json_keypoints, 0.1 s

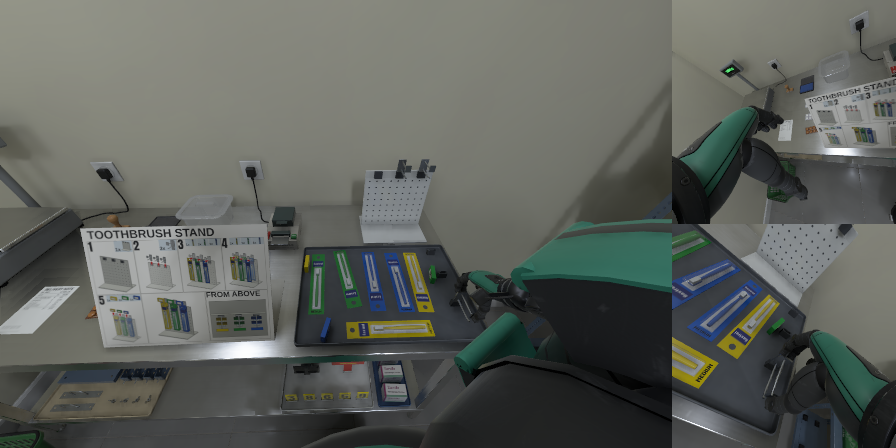R 180 -512 70, 3 -1 -100, 87 -49 3, 65, tips 15 4 125, 24 84 125, 6 84 125, -10 40 65, -21 39 59. L 459 292 485, 0 1 -100, -100 0 0, 96, tips 15 12 123, 21 -106 124, 4 -106 125, -13 -107 122, -28 -104 102. Base. Head -31 39. Camera 74 -45 602, 66 -41 -63, -52 -85 0
{"right": {"points": [175.6, -511.0, 189.8, 142.5, -491.3, 68.4, 216.8, -533.5, 71.4], "thumb": [15.0, 3.7, 124.6], "index": [23.9, 84.0, 125.4], "middle": [6.4, 84.3, 125.0], "ring": [-10.1, 40.3, 65.0], "little": [-21.2, 39.0, 59.0]}, "left": {"points": [458.5, 291.3, 605.1, 400.5, 291.8, 485.1, 516.5, 292.0, 485.2], "thumb": [15.1, 12.0, 123.1], "index": [21.1, -105.7, 124.2], "middle": [4.0, -106.2, 125.3], "ring": [-12.5, -106.9, 121.5], "little": [-28.1, -104.4, 102.2]}, "base": [0.0, 0.0, 0.000], "head": [-0.548, 0.680]}

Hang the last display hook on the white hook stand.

{"right": {"points": [175.6, -511.0, 191.6, 149.4, -495.3, 70.4, 209.9, -529.6, 72.9], "thumb": [16.0, 27.2, 123.3], "index": [22.9, 72.6, 124.4], "middle": [6.4, 73.3, 123.0], "ring": [-10.1, 40.3, 62.0], "little": [-20.2, 39.0, 56.4]}, "left": {"points": [458.7, 291.1, 605.1, 400.7, 291.6, 485.1, 516.7, 291.8, 485.1]}}
